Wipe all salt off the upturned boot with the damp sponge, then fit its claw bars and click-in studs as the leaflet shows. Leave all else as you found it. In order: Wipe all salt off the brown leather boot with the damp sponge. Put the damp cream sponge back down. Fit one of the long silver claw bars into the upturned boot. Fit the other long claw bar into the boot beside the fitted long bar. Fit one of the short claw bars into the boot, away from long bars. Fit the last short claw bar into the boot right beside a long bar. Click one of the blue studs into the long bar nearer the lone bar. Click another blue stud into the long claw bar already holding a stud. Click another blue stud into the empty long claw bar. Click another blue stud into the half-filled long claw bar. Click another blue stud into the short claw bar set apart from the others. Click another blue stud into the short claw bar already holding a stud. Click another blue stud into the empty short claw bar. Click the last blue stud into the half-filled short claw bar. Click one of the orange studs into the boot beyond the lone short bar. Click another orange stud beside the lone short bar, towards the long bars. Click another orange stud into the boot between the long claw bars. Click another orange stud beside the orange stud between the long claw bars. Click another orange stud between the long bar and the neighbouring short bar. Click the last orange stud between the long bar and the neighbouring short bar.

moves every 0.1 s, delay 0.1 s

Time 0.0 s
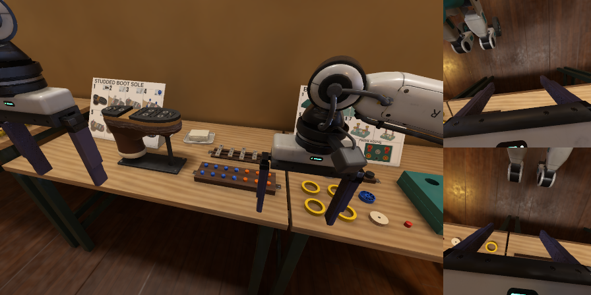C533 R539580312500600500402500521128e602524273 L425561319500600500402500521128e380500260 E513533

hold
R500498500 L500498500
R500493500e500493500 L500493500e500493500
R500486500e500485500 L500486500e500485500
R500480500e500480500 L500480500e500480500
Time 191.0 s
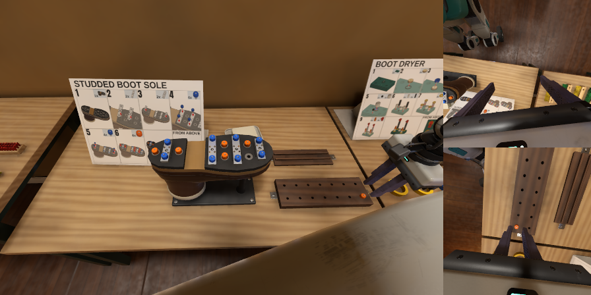C552 R614627311500600500496500600027e639535244 L389554271500600500405500468128e380493197 E482552

R501526500e500501510
R500514500
R500506500
hold
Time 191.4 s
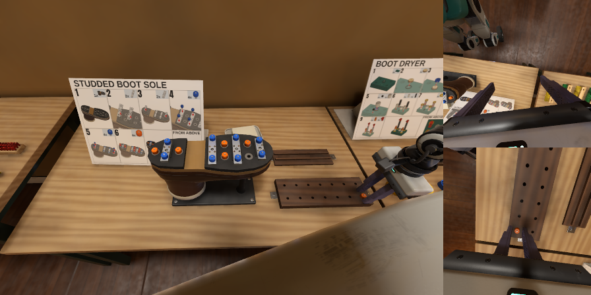C552 R614637311500600500496500600027e639535249 L389554271500600500405500468128e380493197 E482552

hold
hold
R500499500500500500473
hold
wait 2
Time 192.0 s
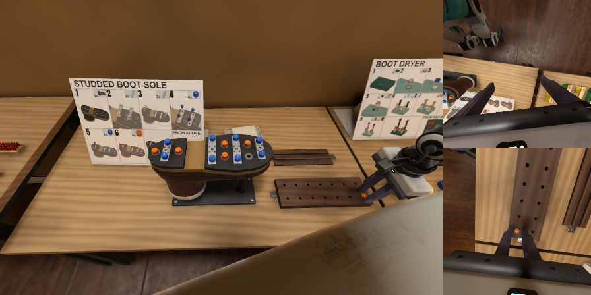C552 R614637311500600500496500600014e639535249 L389554271500600500405500468128e380493197 E482552

hold
hold
R499493500
R499479500
R494466500
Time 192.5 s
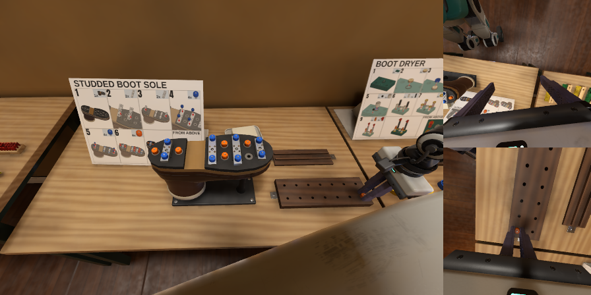C552 R614636311500600500496500600013e639535248 L389554271500600500405500468128e380493197 E482552

R484458500e500501490
R472458501e500502500
R461464501e500501512
R455469501e500501521
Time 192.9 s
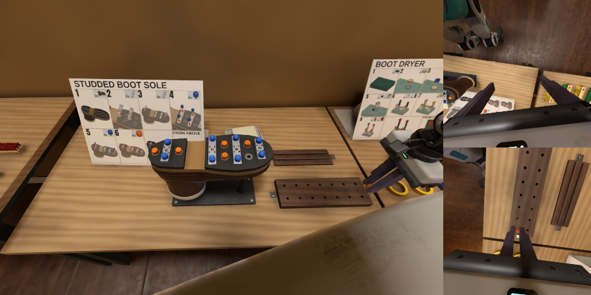C552 R607619311500600501496499600013e639535244 L389554271500600500405500468128e380493197 E482552

R453471502e499500528
R454471501
R453471501
R453471501
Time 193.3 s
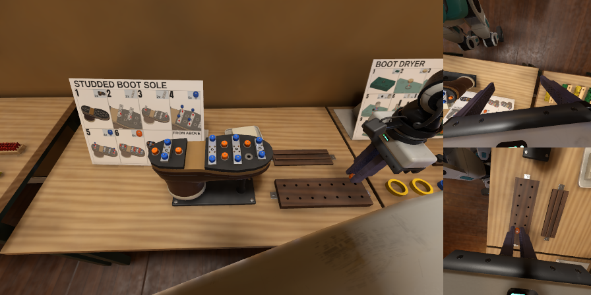C552 R587605312501600501496499600013e638535256 L389554271500600500405500468128e380493197 E482552

R454471502
R454471502
R454471501
R453471501
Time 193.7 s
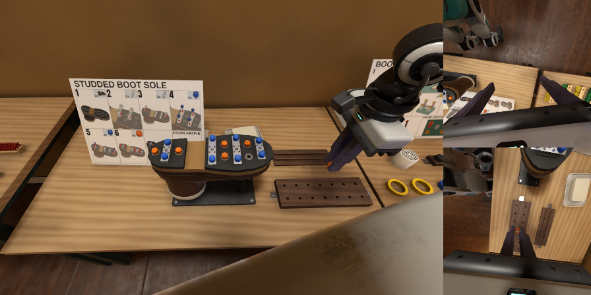C552 R566592312501600500496500600013e632530277 L389554271500600500405500468128e380493197 E482552

R453471502e470478545
R453475501
R451479501
R448486502
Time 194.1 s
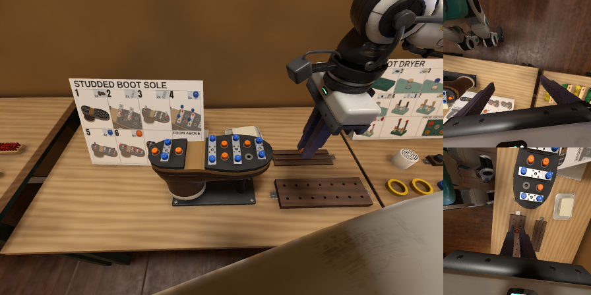C552 R546579312501600500496500600013e618521297 L389554271500600500405500468128e380493197 E482552

R447493502
R453501501e458489525
R465509501e470494516
R479513501
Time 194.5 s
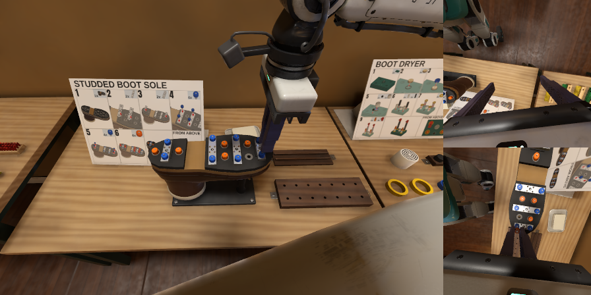C552 R523576313501600500496500600013e598514312 L389554271500600500405500468128e380493197 E482552

R492514501
R499510501
hold
hold
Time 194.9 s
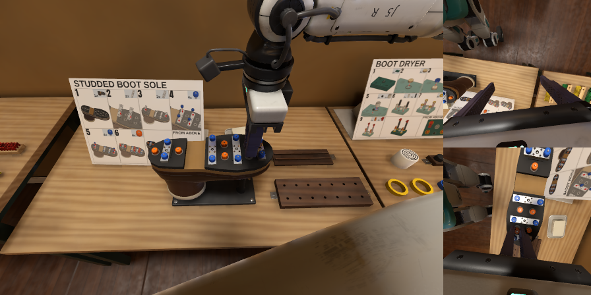C552 R518581313500600500496500600013e593515315 L389554271500600500405500468128e380493197 E482552

R500500500
hold
R500503500
R500509500
R501513500
